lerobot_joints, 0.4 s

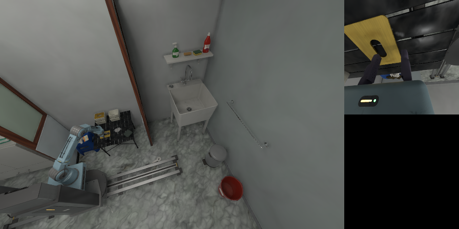R joints 43 57 15 100 -35 31 -108, 499 -288 500, 0 0 -100, -100 1 0, 48. Torso joints 262. Base. Camera -524 -911 2057, 57 -18 -80, -30 -95 0
{"j1.pos": 43.4, "j2.pos": 56.5, "j3.pos": 14.6, "j4.pos": 100.2, "j5.pos": -35.2, "j6.pos": 31.0, "j7.pos": -108.0, "grip.pos": 66, "t1.pos": 261.9, "forward.pos": 0.0, "left.pos": 0.0, "turn_left.pos": 0.0}

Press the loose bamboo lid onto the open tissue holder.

{"j1.pos": 43.3, "j2.pos": 56.8, "j3.pos": 14.5, "j4.pos": 99.9, "j5.pos": -35.1, "j6.pos": 30.8, "j7.pos": -107.8, "grip.pos": 66, "t1.pos": 261.8, "forward.pos": 0.0, "left.pos": 0.0, "turn_left.pos": 0.0}
